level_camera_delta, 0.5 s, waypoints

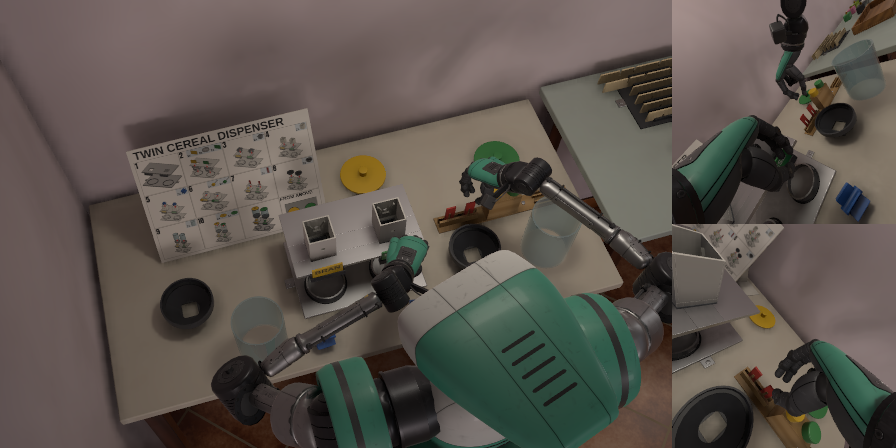R 285 1550 977, -6 100 1, -62 -5 79, 15, tips 15 32 124, 24 61 125, 7 62 125, -10 40 66, -21 39 59. L 137 1516 786, 8 96 27, -33 28 -90, 10, tips 16 -35 123, 24 -60 125, 6 -61 125, -10 -40 66, -21 -39 59. Base. Camera 2464, -2 86 50, 100 2 0

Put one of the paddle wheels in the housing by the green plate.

R500500500t500500500i500499500m500500500r500500500l500500500 L519601453517451497505t500503501i501497501m500499501l500500500 B500500500
